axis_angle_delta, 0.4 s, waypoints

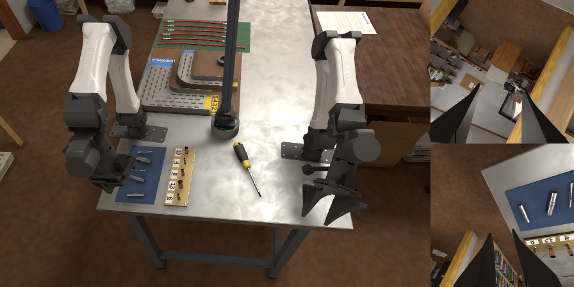R 329 -272 100, 18 24 -95, -98 11 -16, 28. L 342 269 122, 85 -23 -47, 7 94 -33, 61. Camera 662 68 814, -59 -9 -80, -15 99 0

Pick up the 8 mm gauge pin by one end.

right position: -0.9 1.5 -2.5; rotation: -0.01 0.43 0.90 14.8; gripper: 2.5
left position: -5.5 -11.6 3.1; rotation: -0.25 -0.18 -0.95 13.2; gripper: 5.3
